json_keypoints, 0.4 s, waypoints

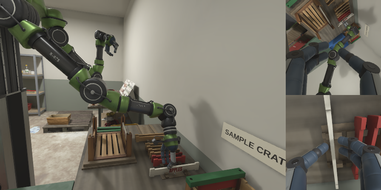R 679 -317 61, 0 5 -100, 0 100 5, 18, tips 0 -18 146, 12 17 146, -12 17 147. L 447 244 596, 17 -61 -77, 74 -44 51, 18, tips 0 18 146, 12 -17 146, -12 -17 147. Base. Camera 393 -850 490, 26 95 -18, 97 -25 6
{"right": {"points": [678.6, -322.6, 180.4, 678.6, -335.8, 59.6, 678.5, -297.7, 61.5], "thumb": [0.0, -18.3, 145.5], "index": [11.5, 16.7, 146.4], "middle": [-11.5, 17.2, 146.7]}, "left": {"points": [426.5, 317.8, 688.2, 460.9, 236.1, 605.1, 433.1, 252.6, 585.9], "thumb": [0.0, 17.8, 145.6], "index": [11.5, -17.0, 146.3], "middle": [-11.5, -16.7, 146.8]}, "base": [0.0, 0.0, 0.000]}

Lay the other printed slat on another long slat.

{"right": {"points": [677.8, -324.1, 160.6, 677.7, -334.4, 39.9, 677.6, -302.0, 41.5], "thumb": [0.0, -15.7, 145.2], "index": [11.5, 15.4, 146.5], "middle": [-11.5, 14.8, 147.3]}, "left": {"points": [426.5, 317.8, 688.2, 461.1, 235.9, 605.3, 432.9, 252.7, 585.8], "thumb": [0.0, 18.0, 145.2], "index": [11.5, -16.2, 146.6], "middle": [-11.5, -16.4, 146.4]}, "base": [0.1, 0.0, 0.000]}
